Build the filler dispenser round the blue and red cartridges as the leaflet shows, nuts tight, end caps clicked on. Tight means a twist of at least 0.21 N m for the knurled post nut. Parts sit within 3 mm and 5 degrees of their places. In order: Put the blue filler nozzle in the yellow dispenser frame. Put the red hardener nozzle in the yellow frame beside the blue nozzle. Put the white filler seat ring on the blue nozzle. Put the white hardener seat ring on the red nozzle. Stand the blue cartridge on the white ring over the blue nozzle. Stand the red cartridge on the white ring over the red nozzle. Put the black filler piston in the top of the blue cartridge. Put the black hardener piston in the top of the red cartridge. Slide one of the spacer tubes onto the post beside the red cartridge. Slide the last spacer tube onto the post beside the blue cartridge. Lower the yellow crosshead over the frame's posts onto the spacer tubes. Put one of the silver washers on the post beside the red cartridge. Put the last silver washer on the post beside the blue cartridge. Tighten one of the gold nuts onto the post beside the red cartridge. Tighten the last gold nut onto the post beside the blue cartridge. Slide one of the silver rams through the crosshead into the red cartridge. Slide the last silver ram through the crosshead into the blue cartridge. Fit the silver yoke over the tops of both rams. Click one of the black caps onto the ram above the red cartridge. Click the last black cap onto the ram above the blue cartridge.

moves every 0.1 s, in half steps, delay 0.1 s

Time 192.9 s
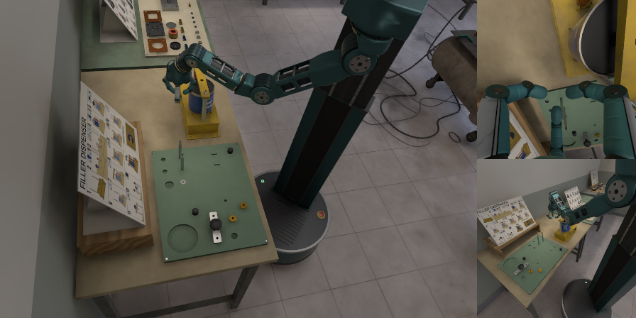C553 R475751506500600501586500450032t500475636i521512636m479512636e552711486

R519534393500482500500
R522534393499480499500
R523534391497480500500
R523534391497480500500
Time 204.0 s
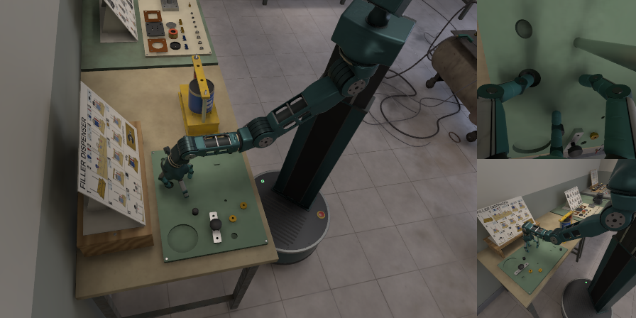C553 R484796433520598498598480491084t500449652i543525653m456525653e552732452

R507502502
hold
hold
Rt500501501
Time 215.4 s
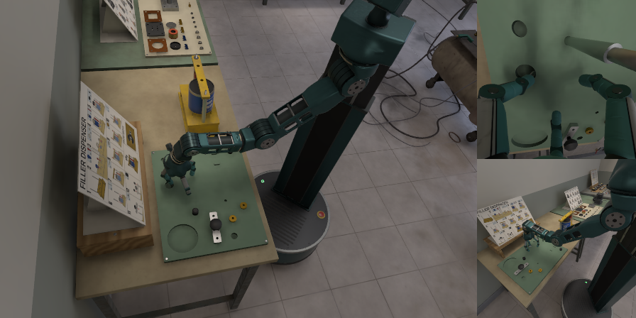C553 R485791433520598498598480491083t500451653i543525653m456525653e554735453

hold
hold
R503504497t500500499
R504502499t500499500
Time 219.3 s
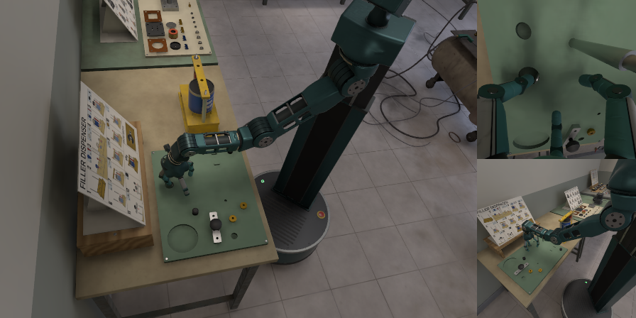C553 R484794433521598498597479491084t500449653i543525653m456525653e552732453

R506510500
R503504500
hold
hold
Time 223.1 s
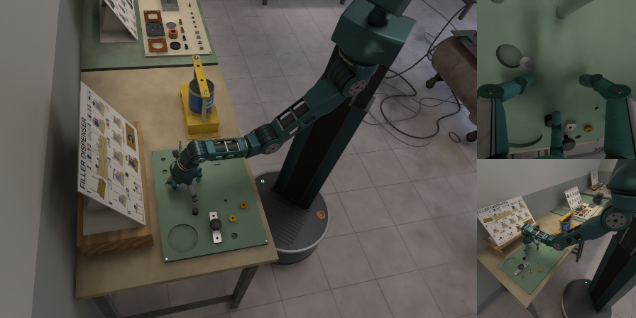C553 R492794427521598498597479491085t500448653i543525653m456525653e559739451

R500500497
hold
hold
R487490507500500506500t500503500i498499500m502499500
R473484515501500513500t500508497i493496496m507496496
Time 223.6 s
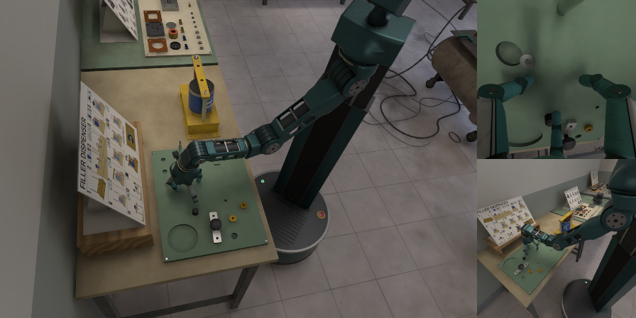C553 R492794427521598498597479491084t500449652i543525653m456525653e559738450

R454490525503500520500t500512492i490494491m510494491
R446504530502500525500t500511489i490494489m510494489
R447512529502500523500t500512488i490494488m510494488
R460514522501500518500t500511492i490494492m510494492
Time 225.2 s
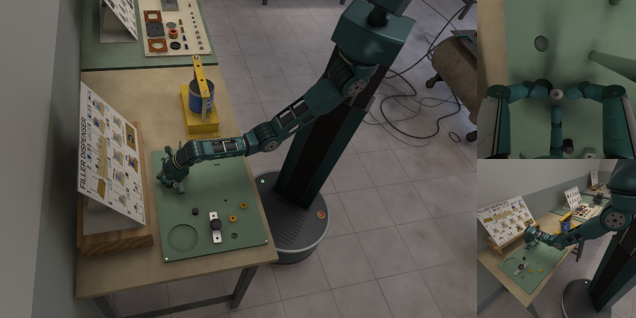C553 R478800434500600500600500491030t500476637i520512636m480512636e558739454

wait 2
R500502500
Ri501501500
Rm499501500
R501500499
R504498499
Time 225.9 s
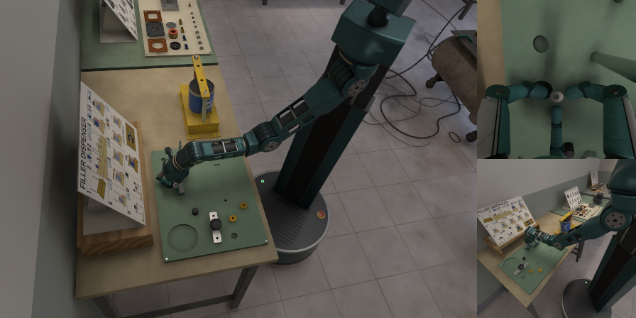C553 R478801434500600500600500491031t500476636i521512636m479512636e558739454

R510498499
R513498499
R517500497
R517498497
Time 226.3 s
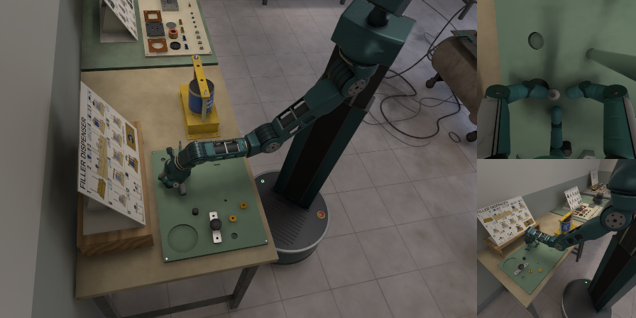C553 R480800434500600500600500491032t500476636i521512636m479512636e560741454

R517500497
R516500499
R513500499501500499500
R510500499
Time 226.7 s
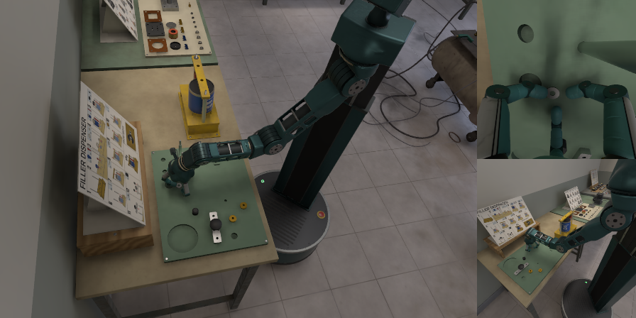C553 R483800433500600500600500491032t500476636i521512636m479512636e563743454

hold
hold
R500500500
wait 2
R496500501
R490500504
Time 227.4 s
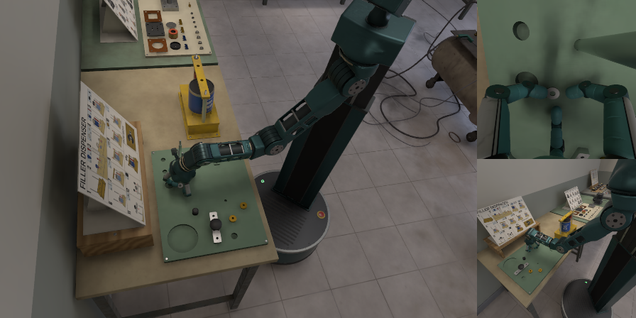C553 R484801433500600500600500491032t500476636i521512636m479512636e564744454

R487500504
hold
R496502501
R499502501
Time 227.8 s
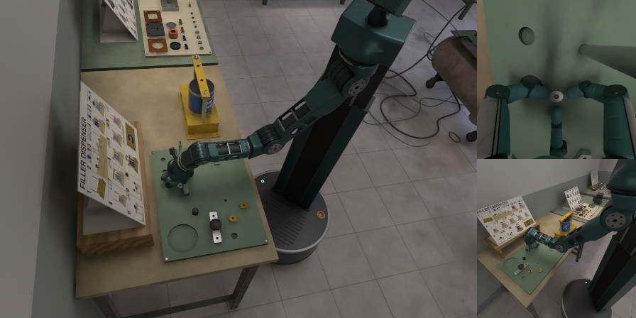C553 R482801434500600500600500491032t500476636i521512636m479512636e562743454

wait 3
Rm501500500
R501504501
hold
hold
Rt500505500i496498500m504498500
hold
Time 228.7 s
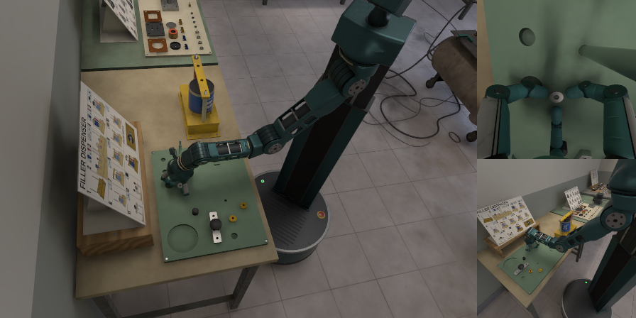C553 R482801434500600500600500491032t500476636i521512636m479512636e562742454

Ri496498500
R501502499t500503501i496498501m504498501
Rt500503501i496498501m504498501
Rt500503500i496498500m504498500
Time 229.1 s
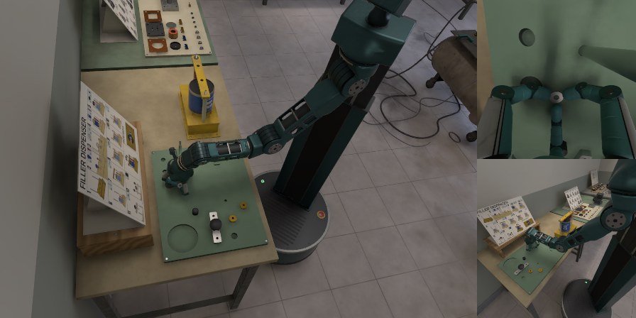C553 R482801434500600500600500491020t500482636i516509636m484509636e562743454

Rt500504500i496497500m504498500
R500504500t500504500i496497500m504498500
Rt500500499i498499499m501499499
Rt500502497i496497496m504498496
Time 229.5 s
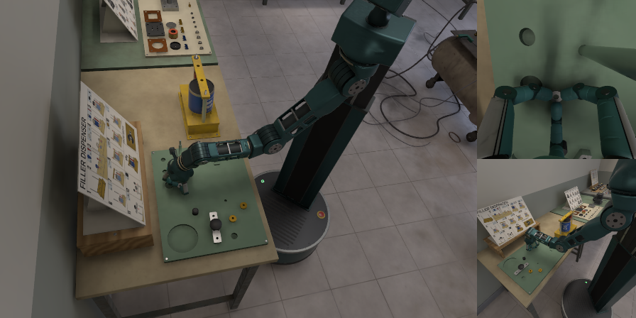C553 R482800434500600500600500491015t500484637i514508638m486508637e562742454

Rm505497496
hold
Rm504497498
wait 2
R500498500
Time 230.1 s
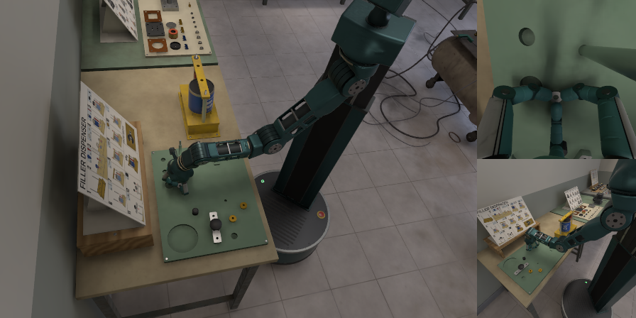C553 R482801434500600500600500491016t500483636i514508636m486508636e562742454

R500488500e501486501
R500470500e501468501
R500452500e500456500
R500444500e500456500
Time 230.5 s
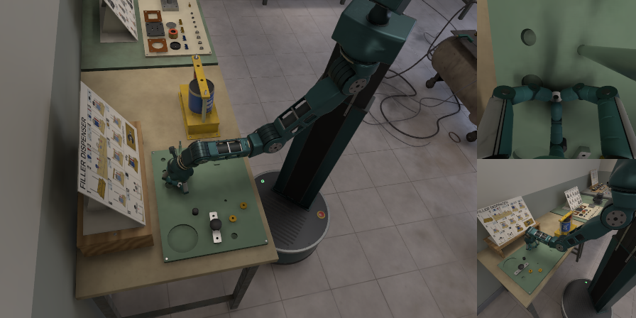C553 R482798434500600500600500491016t500483636i514508636m486508637e562740454

R500450500e500458500
R500456500e500458500
R500460500e500458500
R500460500e500458500
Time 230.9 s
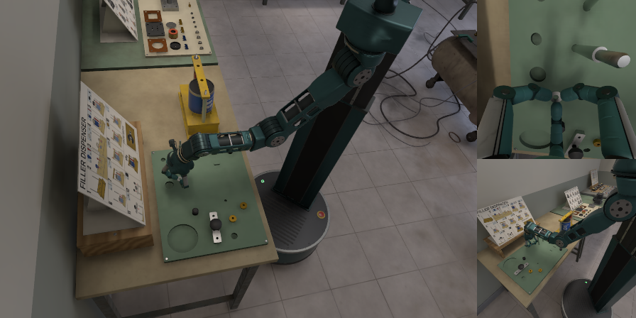C553 R482788434500600500600500491016t500483636i514508636m486508637e562731454

R500460500e500458500
R500464500e500458500
R500478500e500466500
Re500482500
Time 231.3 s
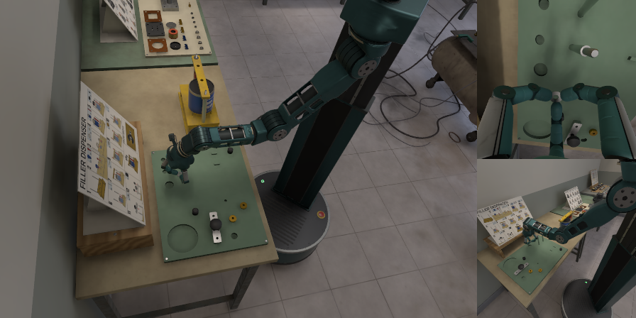C553 R482780434500600500600500491016t500483636i514508636m486508637e562722454

Rt500502499m505497497
hold
hold
R501496501
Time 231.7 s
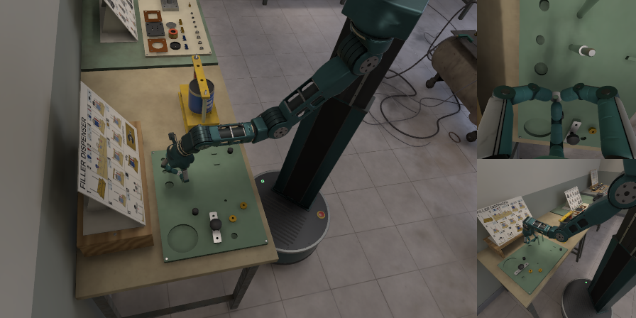C553 R482779434500600500600500491016t500483636i514508636m486508637e562720454

R504482510500502500500
R505466523500504500500
R512454550500510500500
R519450574500514500500
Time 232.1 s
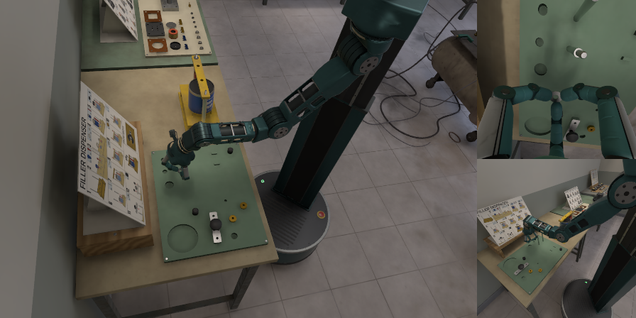C553 R483775436500600500599500490016t500483636i514508636m486508637e563721455

R523448589500518500500
R522446595500520500500
R524446597501520499500
R524446597500520497500
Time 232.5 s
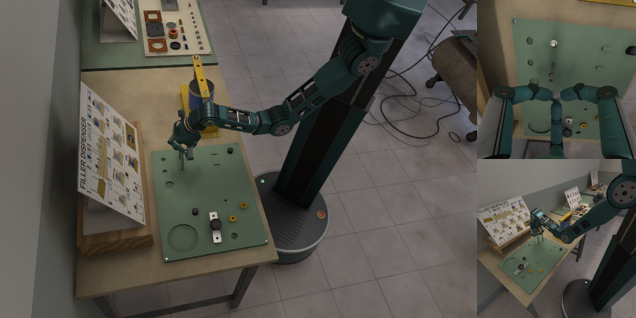C553 R487765453499600500598501478016t500483636i514508636m486508637e567725462

R524446597500522497500
R522444598501522499500
R524444597501522499500
R524444597501522499500
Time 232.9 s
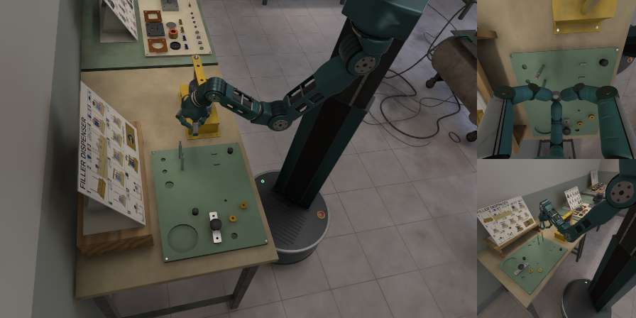C553 R492754473500600500593500464016t500483636i514508636m486508637e567726470

R524444597501524499500i496497498m505497496
R522446598501524499500
R521448594500522500500
R521452585500520500500
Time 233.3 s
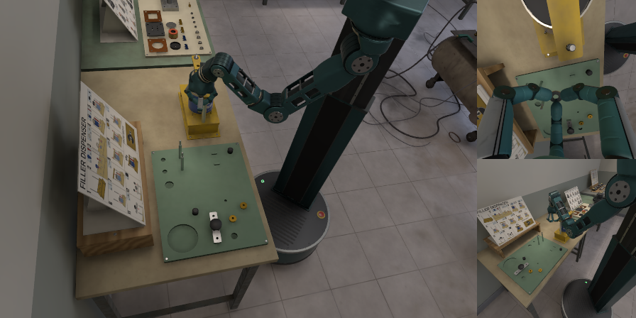C553 R497742493500600500586500449016t500483636i514508637m486508636e565724478

R517468567501516499500
R512486547501512499500
R505498523
hold
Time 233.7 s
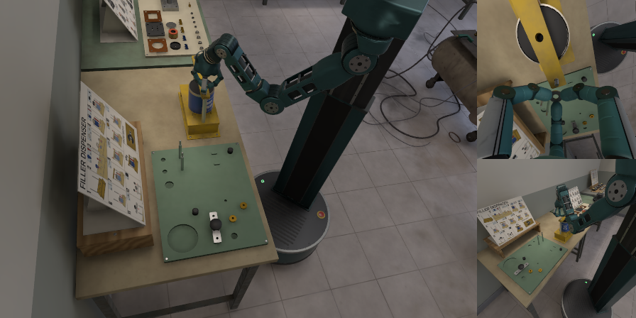C553 R500736507500600500579500439016t500483636i514508637m486508636e562722485

hold
hold
hold
hold
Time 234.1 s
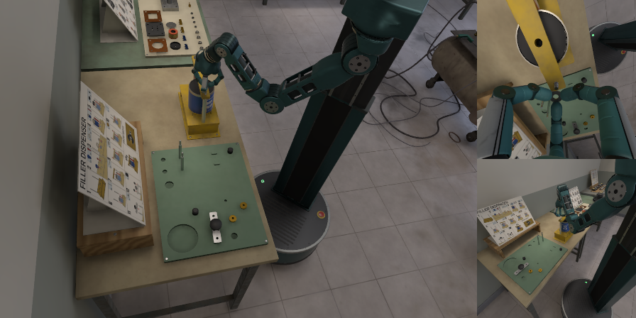C553 R500736508500600500579500439016t500483636i514508637m486508636e562722485

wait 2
R500508500501502499500
R501518501504502499500
R503522500
R503522500
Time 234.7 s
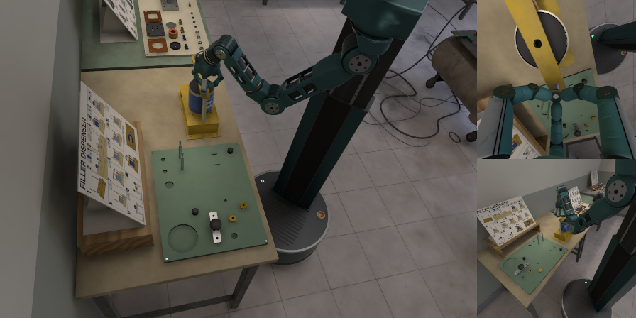C553 R500738508501600502578501438016t500483636i514508637m486508636e563722485

R500518500
R500518500
R500520500
R500524500i496497497m503497497
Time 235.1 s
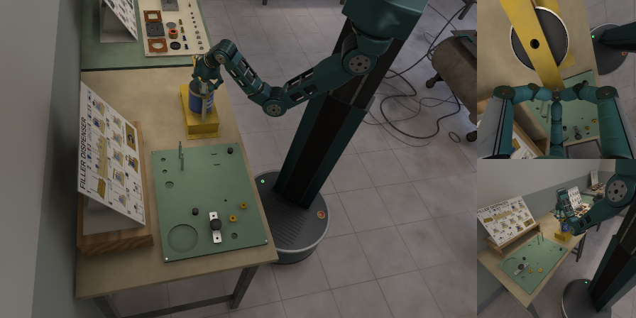C553 R501742508501600502578501438015t500483636i514508637m487508636e565724484

R500520500i496497497m503497497
R500512500i496497497m503497498
Ri496497497m503497498
R500502500i496497497m503497498
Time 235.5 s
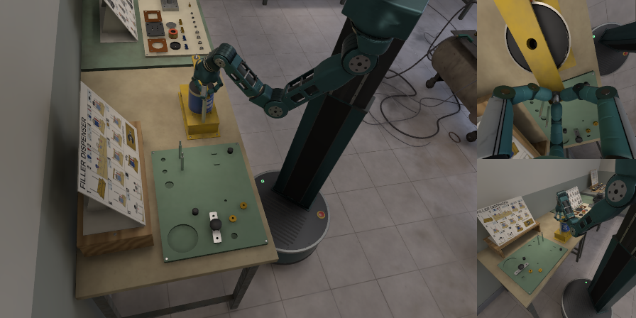C553 R500745508501600502578501438015t500483636i514508637m487508636e567725484

Ri497497497m503497498
Ri497497497m503497498
Rt500502499i497497498m502497498
Rt500501500i499499500m501499500
Rt500499500i501500500m499500500
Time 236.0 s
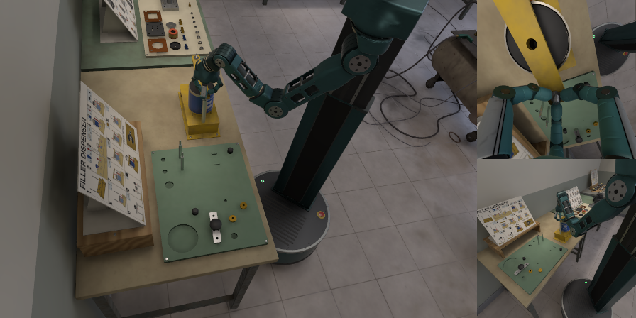C553 R500746508501600502578501438015t500483636i514508636m487508636e567725484

Rt500498500i501501500m499501500
Rt500497500i502501500m498501500
Rt500497500i503502500m497502500
Rt500494500i507504500m493504500
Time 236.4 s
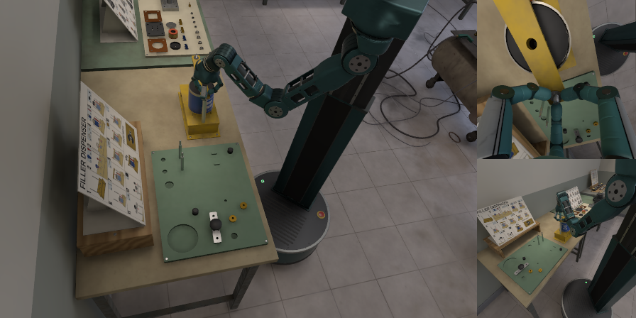C553 R500745508501600502578501438018t500481637i515508636m486508636e567725484

Ri506503500
Rt500497500
hold
R500496500
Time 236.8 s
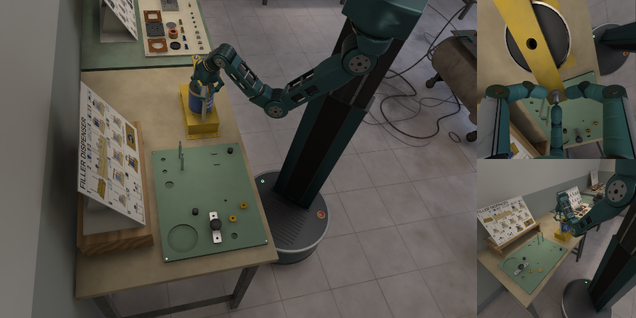C553 R500745508501600502578501438032t500476637i521512637m479512636e567725484

R500484500
R500470500
R500464500
R500466500
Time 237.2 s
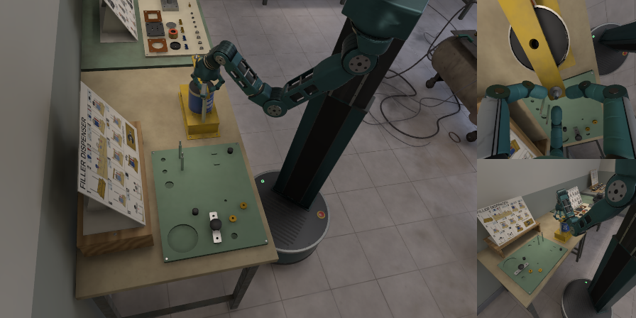C553 R500742508500600502578501438032t500475637i521512637m479512636e566724484

R500480500
R500492500
hold
hold
Rm500500501
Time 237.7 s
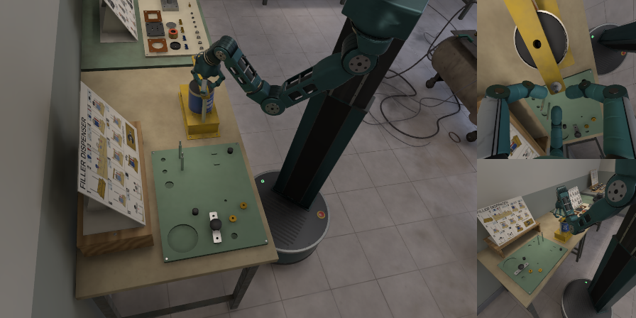C553 R500738508501600502578501438032t500475637i521512637m479512636e563723484

Rt500493506i506503506m494503507
Rt500478514i522513515m478513515
Rt500455516i537521516m463521516
Rt500453509i543525509m457525509
Rt500468502i529516502m471516502
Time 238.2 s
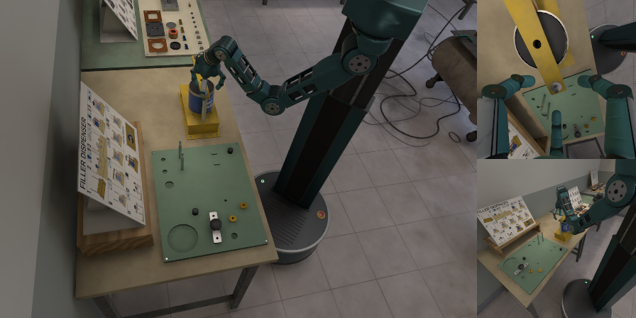C553 R500738508501600502578501438097t500442654i549528653m451528654e563723484

Rt500482498i517510498m483510498
hold
Rm497502499
hold
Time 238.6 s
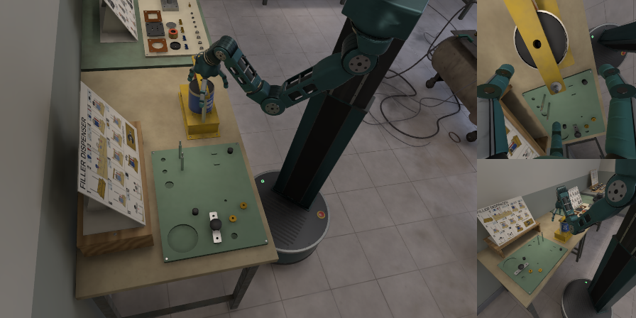C553 R500738508501600502578501438148t500416653i572542653m427542653e563723484

R503500497t500506500i498499500m502499500
R509508480t500514500i493496500m507496500
R513518459i490494500m510494500
R521528430t500509500i491495500m509495500
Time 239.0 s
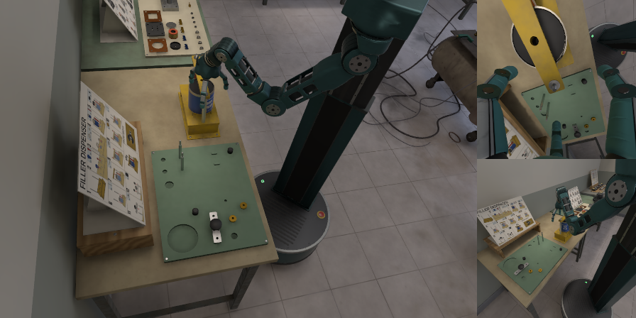C553 R501739506501600502578501438137t500426653i568539653m432539653e564723484

R527536410t500505500i491495500m509495500
R531542400500502500500t500504500i491495500m509495500
R533544399t500504500i491495500m509495500
R533544396t500506500i491495500m509495500
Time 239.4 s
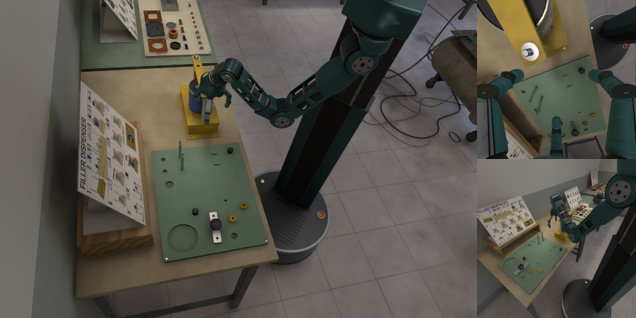C553 R507747488500600502578501437114t500433653i556532653m444532653e571729475

R531542397499502499500t500507500i491495500m509495500
R531542397t500508500i491495500m509495500
R531544397497502500500t500508500i490494500m509495500
R533544396t500508500i490494500m510494500
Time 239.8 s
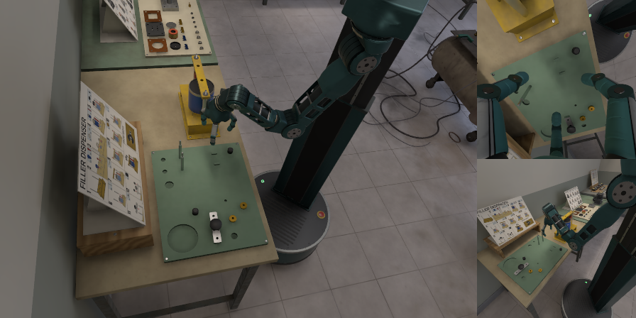C553 R513755467501600502577501436092t500442653i546526653m454526653e580733466

R533544396t500508500i490494500m510494500
R531542397t500507500i489494500m511494500
R531544397t500510500i489494500m511494500
R533542399t500512500i489493500m511493500
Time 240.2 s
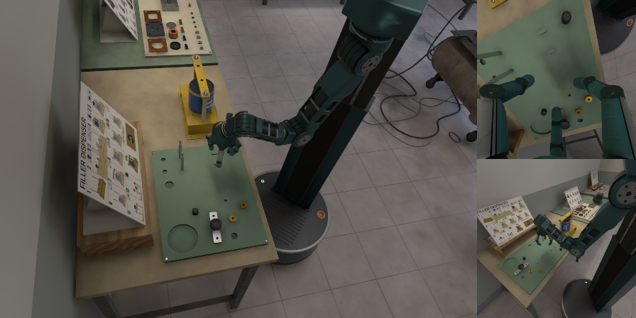C553 R520764445500600502577501436067t500452653i533519653m466519653e587735460

R533544399497500500500t500512500i495497500m506497500
R531542397t500513499i495497499m506497499
R531542397497498500500t500506500m502499499
R531542397t500503499i492495498m508496498
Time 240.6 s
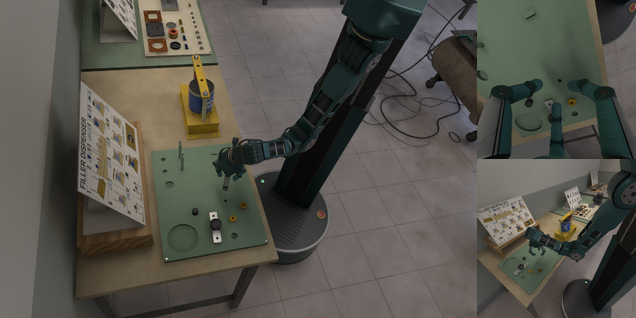C553 R527773424500600501577501436044t500467652i525514653m475514653e589734453

R531542400t500501500i499499500m501499500
R528540409497496500500t500505500
R525540423t500504501
R516542451t500501500i499500500m501500500
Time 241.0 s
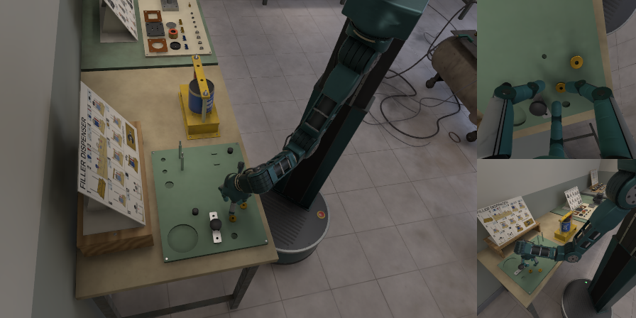C553 R533782405500600500578500438037t500471652i522513652m478513652e589732444

R506538477t500501500i501500500m499500500
R501524496t500501500
R500508500
hold
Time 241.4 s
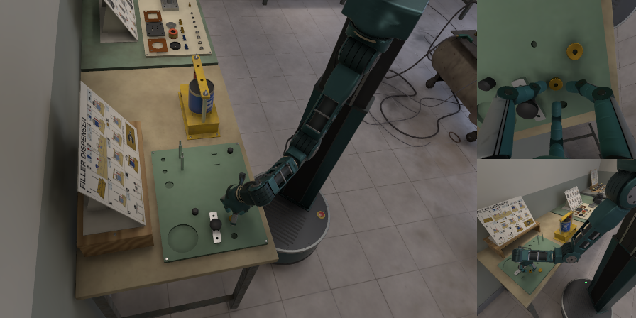C553 R534788400500600500578500438037t500473653i523513652m477513652e589730441

R500500500
R500502500
R499514501
R499526501
R499530501
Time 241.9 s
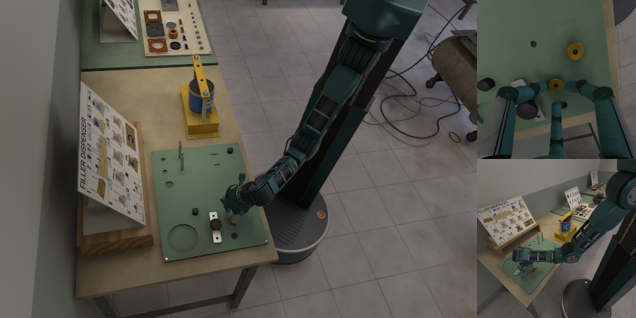C553 R534789400500600500578500438037t500473653i523513652m477513652e589730441

R499528501
R500524500
R500518500
hold
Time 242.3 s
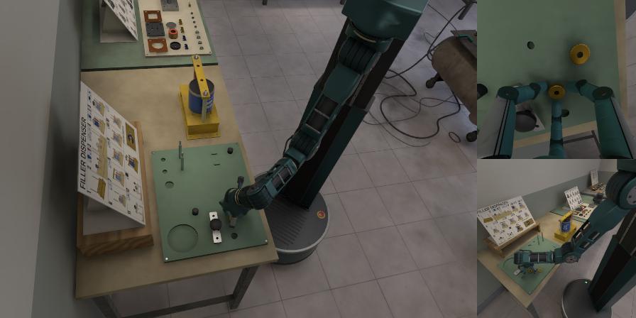C553 R534795400500600500578500438037t500473653i523513652m477513652e589730441

R500502500
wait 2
Rt500505500i496498500m504498500
hold
Rt500505500i496498500m504498500
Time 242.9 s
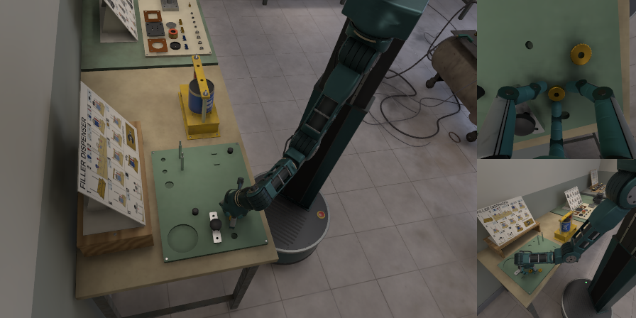C553 R534796400500600500578500438036t500474653i523513652m477513652e589730440

Rt500505500i496498500m504498500
Rt500505500i496498500m504498500
Rt500505500i496498500m504498500
Rt500502499i499499499m502499499
